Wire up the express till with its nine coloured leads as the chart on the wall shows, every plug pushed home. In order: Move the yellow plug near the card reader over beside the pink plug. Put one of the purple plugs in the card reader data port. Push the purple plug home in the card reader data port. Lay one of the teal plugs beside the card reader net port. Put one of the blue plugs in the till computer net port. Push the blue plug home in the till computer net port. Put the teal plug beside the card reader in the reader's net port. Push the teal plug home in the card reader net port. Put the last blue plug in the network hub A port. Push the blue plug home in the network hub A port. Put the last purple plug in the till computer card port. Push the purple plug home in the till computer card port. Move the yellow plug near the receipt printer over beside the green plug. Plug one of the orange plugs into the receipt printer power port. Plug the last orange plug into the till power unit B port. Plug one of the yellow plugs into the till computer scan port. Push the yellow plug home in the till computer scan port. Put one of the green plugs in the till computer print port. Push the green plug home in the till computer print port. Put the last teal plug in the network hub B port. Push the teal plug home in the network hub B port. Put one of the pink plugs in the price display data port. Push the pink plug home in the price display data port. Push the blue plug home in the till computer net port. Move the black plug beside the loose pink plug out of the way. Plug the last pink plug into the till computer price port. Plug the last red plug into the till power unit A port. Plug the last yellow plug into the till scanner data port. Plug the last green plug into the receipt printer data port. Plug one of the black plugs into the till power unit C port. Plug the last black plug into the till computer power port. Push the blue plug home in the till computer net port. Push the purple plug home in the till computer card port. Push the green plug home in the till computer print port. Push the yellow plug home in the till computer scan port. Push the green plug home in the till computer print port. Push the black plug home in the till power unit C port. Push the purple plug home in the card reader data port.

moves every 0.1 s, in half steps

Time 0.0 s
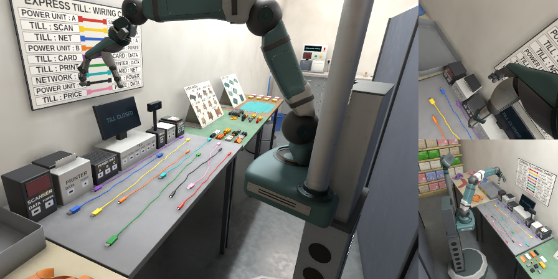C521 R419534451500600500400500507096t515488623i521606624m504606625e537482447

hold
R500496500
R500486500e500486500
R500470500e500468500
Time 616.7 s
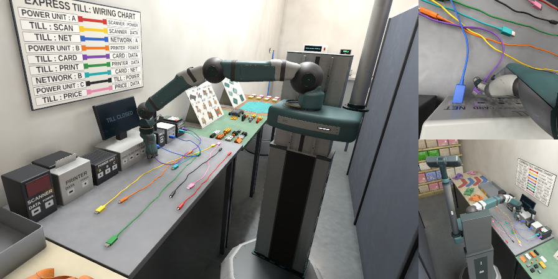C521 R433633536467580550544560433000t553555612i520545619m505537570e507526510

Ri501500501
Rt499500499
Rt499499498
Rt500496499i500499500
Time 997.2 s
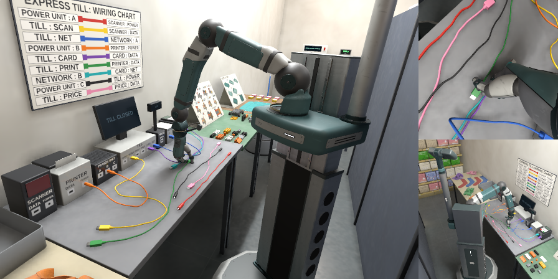C521 R479633530530580552461560430000t554553613i521545620m505537570e502493508

Rt502491500
Rt500501500i499500500
Rt499505500
Rt498507501i499501500
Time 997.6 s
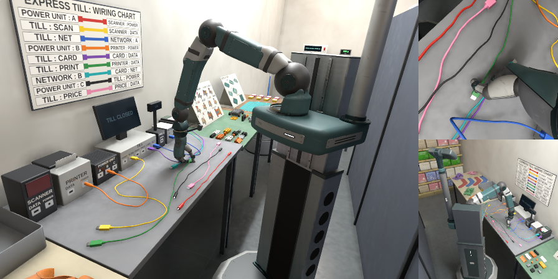C521 R480633530530580552461560430000t555549613i520545620m505537570e502493508

Rt499506498i500501500
Rt500502499
R500502500t500499500
Rt500497501
Rt501495501
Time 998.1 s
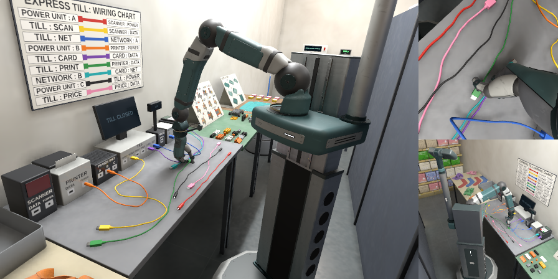C521 R480633530530580552461560430000t554552613i520545619m505537570e502493508

Rt501495501
Rt500501500
Rt491504502i500500501
Rt491505501
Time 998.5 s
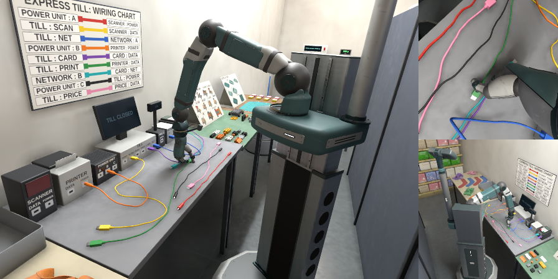C521 R480633530530580552461560430000t553550614i520545619m505537570e502493508

Rt491503502
Rt492503501
Rt492502501i501500499
Rt492501502i501502500
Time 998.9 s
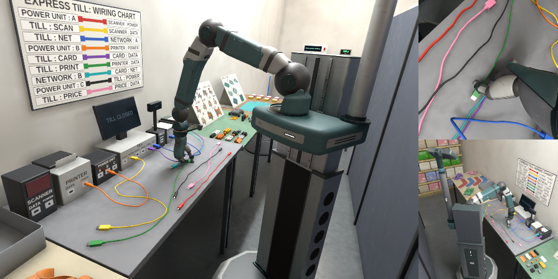C521 R480633530530580552461560430000t549550615i520545620m505537570e502493508

Rt492500502i501503500
hold
Rt493499502i501502500
Ri500501501
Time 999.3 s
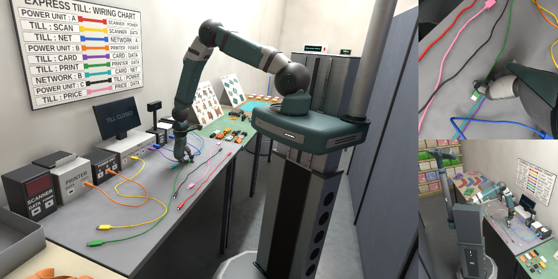C521 R480633530530580552461560430000t549550615i521546619m505537570e502493508

Rt493499502
Ri500501501
hold
Rt492504501
Rt492505500
Rt492506500
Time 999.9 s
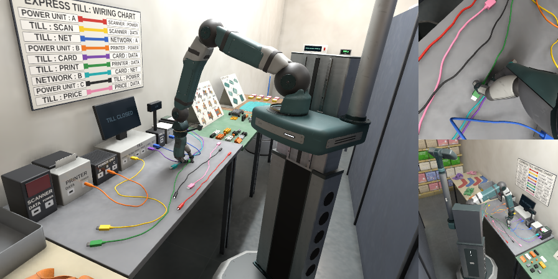C521 R480633530530580552461560430000t549549615i520546619m505537570e502493508

Rt493504500
hold
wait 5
Rt494495504i500501500
Rt493494505i500501500
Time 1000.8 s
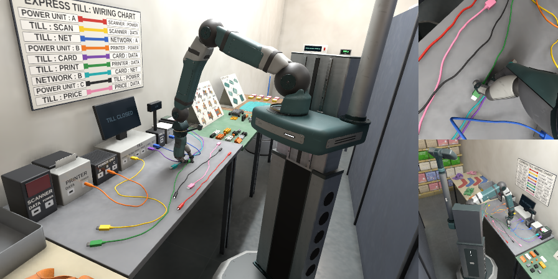C521 R480633530530580552461560430000t549549615i520546619m505537570e502493508

Rt493492505i500500501
Ri500500501
Rt492495504
Rt492499503i500501500
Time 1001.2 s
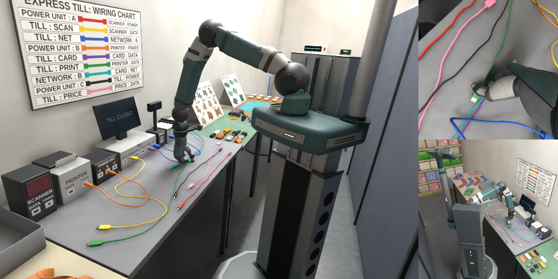C521 R480633530530580552461560430000t548544617i520544619m505537570e502493508

hold
hold
hold
R500492500
R500482500
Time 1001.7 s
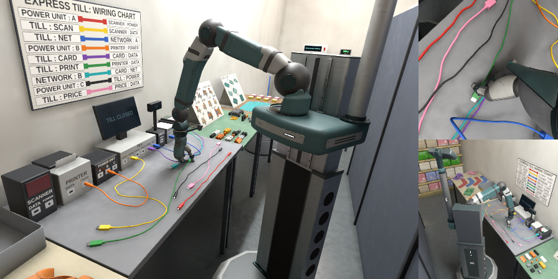C521 R480633530530580552461560430000t547544618i520545619m505537570e502492508

R497478497500502500500
R489482490500504498500
R479490481499508496500
R471496474499512496500
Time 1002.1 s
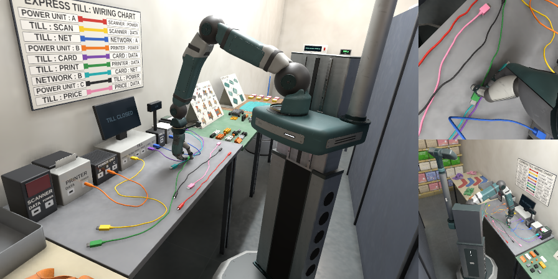C521 R478629528532580551460560431000t547541620i520547620m505537570e502490506

R467500469499514496500
R465500468499514496500
R465500468499514494500
R465500468499514494500
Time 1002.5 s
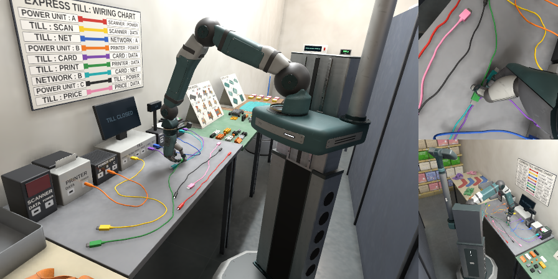C521 R471629521540579546455561435000t546541620i520547620m505537570e499493501

R465502468499512494500
R468502471499512496500
R478504479500510498500
R489508488500506498500
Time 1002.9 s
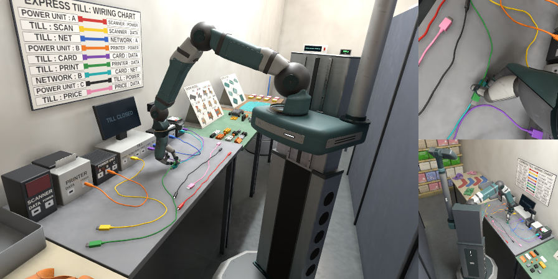C521 R464630515547578542451563439000t546541620i520547620m505537570e496496497

R495506495
hold
hold
hold
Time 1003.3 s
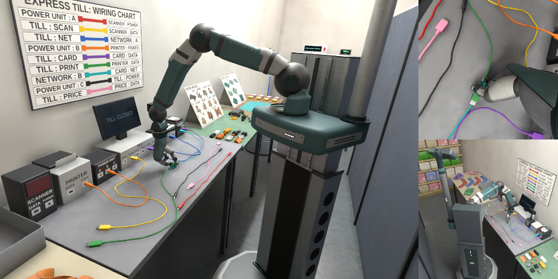C521 R464630514548577542451563439000t547540620i520545619m505537570e495497496

R500502498500504500500t496502500
R497502495500508500500
R497504495500506500500
R498506499500504500500
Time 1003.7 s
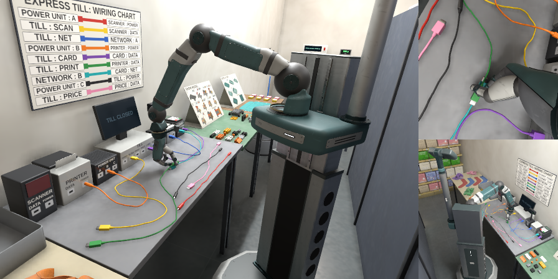C521 R463630513549577540449563441000t547540619i520545619m505537570e495498496

R500506500
R500508500t497502500i500502501
R500510500
R500510500
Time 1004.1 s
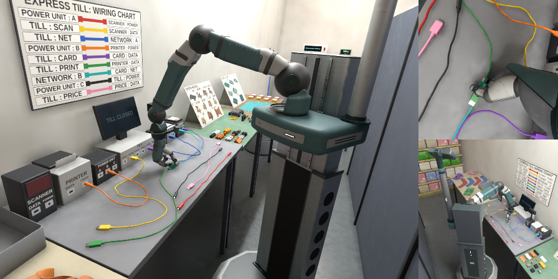C521 R463631513550577540449563442000t548539619i520541617m505537570e494499496

R500512502
R500512502
Rt497503500i500504503
Rt497504500i500505503
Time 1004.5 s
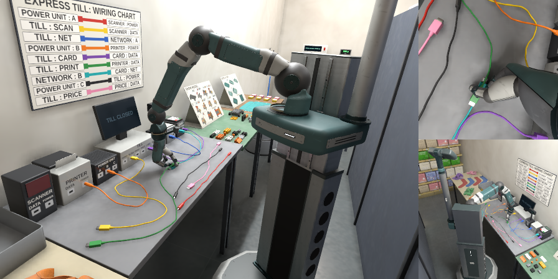C521 R463632513550577540449563442000t549537619i520539615m505537570e494499496

hold
R502508501
hold
Rt497503500i500504503
hold
R502504501i500505503
R502500501
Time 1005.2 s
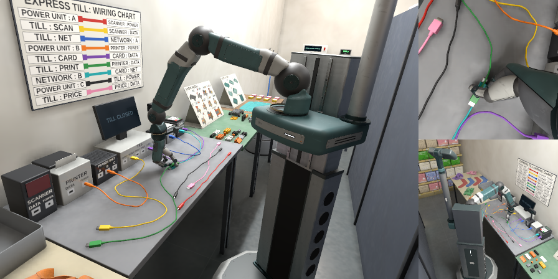C521 R463632513550577540449563442000t549538619i520538615m505537570e494500496

R502498501
R502496500t497502500
Ri500503502
hold
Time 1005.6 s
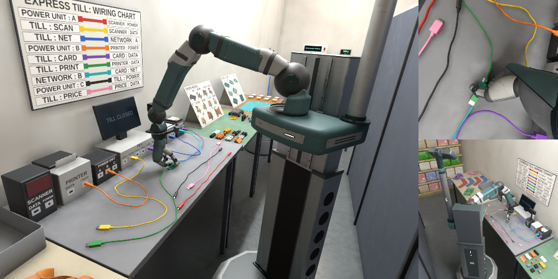C521 R463631513550577540449563442000t549539619i520541617m505537570e494499496

hold
hold
Rt499501500
Rt501501500
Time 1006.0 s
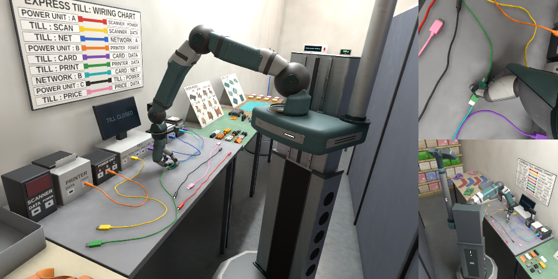C521 R463631513550577540449563442000t549539619i520541617m505537570e494499496

hold
Rt501501499
Rt501501499
hold
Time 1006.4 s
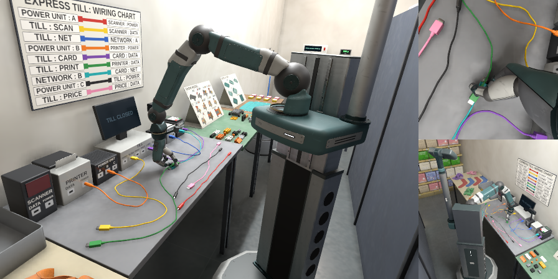C521 R463631513550577540449563442000t551540618i520541617m505537570e494499496

Rt501500500
Rt501503499i500500499
Ri500500499
Rt501502499i500501500
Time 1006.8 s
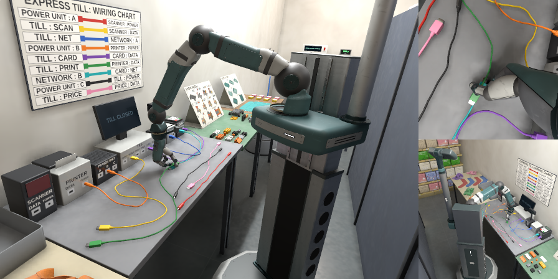C521 R463631513550577540449563442000t553542617i520540616m505537570e494499496

Rt501501499i500500501
hold
hold
R499500502t512502494
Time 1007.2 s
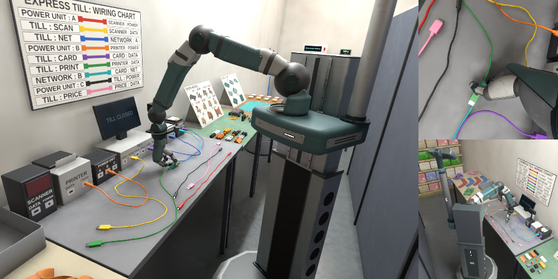C521 R463631513550577540449563442000t553542616i520540617m505537570e494499496

R497500503t514502493
hold
hold
hold
